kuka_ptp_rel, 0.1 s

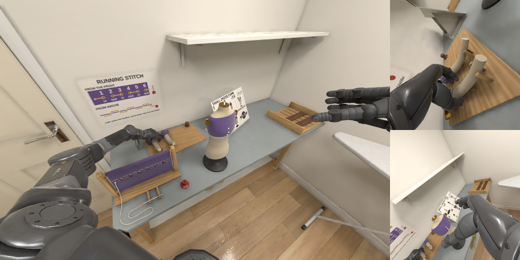R joints 78 53 -34 138 -117 82 -58, 393 -106 563, 36 84 -41, 92 -38 3, 96, tips 15 -12 123, 21 106 124, 4 106 125, -13 107 122, -28 104 102. L joints 40 60 -51 50 116 -33 -78, 536 564 56, 27 19 -95, -85 51 -14, 44, tips 15 -18 125, 24 -75 126, 6 -77 126, -10 -40 66, -22 -39 59. Torso joints 388. Base. Camera 69 38 691, 70 33 -63, 42 -91 0

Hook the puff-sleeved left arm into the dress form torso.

L: PTP_REL {A1 0.02, A2 -0.77, A3 0.45, A4 -1.26, A5 0.23, A6 -0.30, A7 -1.08}
L: GRIP(39.7)
L: SET_thumb({thumb_x 0.0, thumb_y -1.7, thumb_z 0.0})
L: SET_index({index_x -0.5, index_y 1.1, index_z -0.5})
